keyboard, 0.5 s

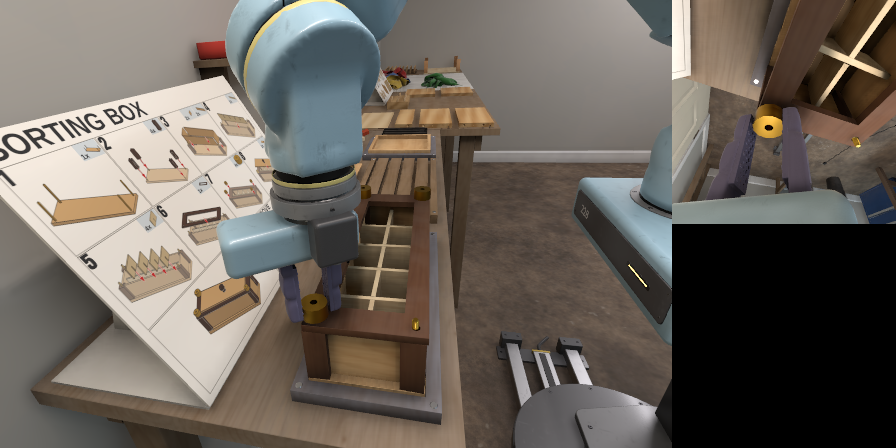R -24 208 265, 0 100 -1, 93 1 37, 24. Base. Camera 297, -3 46 89, 100 7 0

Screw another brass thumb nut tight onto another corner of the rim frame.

> a3 s12 e60 x24
